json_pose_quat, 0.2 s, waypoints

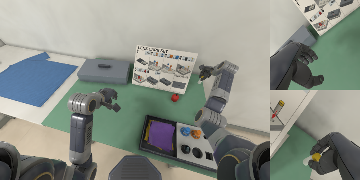R 659 -494 947, 8 -3 -100, 96 -26 9, 13, tips 15 31 124, 22 57 126, 4 62 125, -12 54 122, -27 55 110. L 412 122 1003, 9 -2 -100, -96 26 -9, 44, tips 15 -17 124, 21 -76 125, 4 -77 125, -12 -77 122, -28 -79 109. Base. Head 0 52. Camera 110 -1 1499, 62 0 -79, 0 -100 0
{"right": {"position": [0.659, -0.494, 0.947], "rotation": [0.037, 0.792, 0.609, 0.024], "gripper": 0.013, "thumb": [0.015, 0.031, 0.124], "index": [0.022, 0.057, 0.126], "middle": [0.004, 0.062, 0.125], "ring": [-0.012, 0.054, 0.122], "little": [-0.027, 0.055, 0.110]}, "left": {"position": [0.412, 0.122, 1.003], "rotation": [0.028, -0.609, 0.792, -0.035], "gripper": 0.044, "thumb": [0.015, -0.017, 0.124], "index": [0.021, -0.076, 0.125], "middle": [0.004, -0.077, 0.125], "ring": [-0.012, -0.077, 0.122], "little": [-0.028, -0.079, 0.109]}, "base": [0.000, 0.000, 0.000], "head": [0.000, 0.900]}

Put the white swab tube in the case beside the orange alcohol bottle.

{"right": {"position": [0.625, -0.482, 0.966], "rotation": [0.035, 0.792, 0.609, 0.024], "gripper": 0.000, "thumb": [0.016, 0.042, 0.121], "index": [0.021, 0.050, 0.124], "middle": [0.005, 0.058, 0.123]}, "left": {"rotation": [0.029, -0.609, 0.792, -0.036], "gripper": 0.045, "index": [0.021, -0.076, 0.126], "middle": [0.004, -0.076, 0.125]}, "head": [0.002, 0.898]}
